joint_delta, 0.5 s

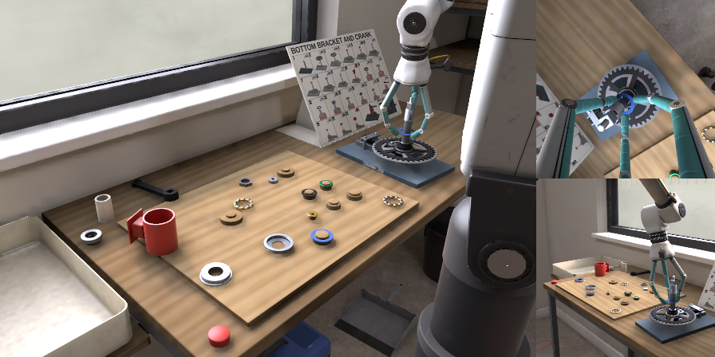R joints 54 114 -98 100 -99 46 90, 158 -691 103, -2 -23 -97, 9 97 -23, 34, tips 0 -24 198, 20 10 199, -21 11 199. Torso joints 501. Base. Camera 76 456 532, 33 -82 -46, -93 -37 0

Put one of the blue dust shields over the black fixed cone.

R508468468489451482551485t500504499i493497498m507497498 B500500500
